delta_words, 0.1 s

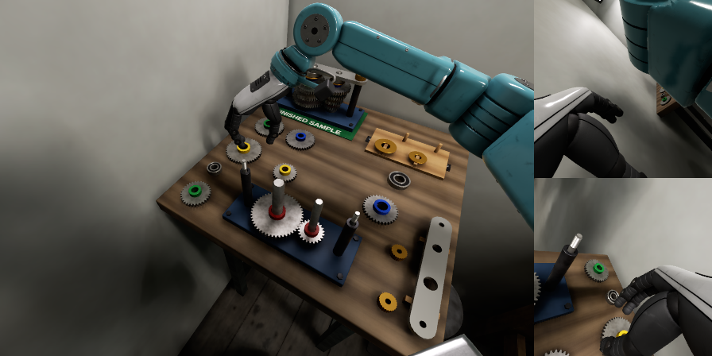R -24 338 391, 1 100 -1, -100 1 -4, 43, tips 15 18 124, 24 76 126, 7 76 125. L -360 226 -131, 10 88 47, -20 48 -86, 96, tips 15 12 123, 21 -106 124, 4 -106 125. Base. Head -16 50. Camera 432, 0 76 65, 100 0 0

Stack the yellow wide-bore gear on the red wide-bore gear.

R left 22 down 32 away 38 cw 3 tipleft 1 close 1t500500500i500500500m500500500 L right 0 B500500500
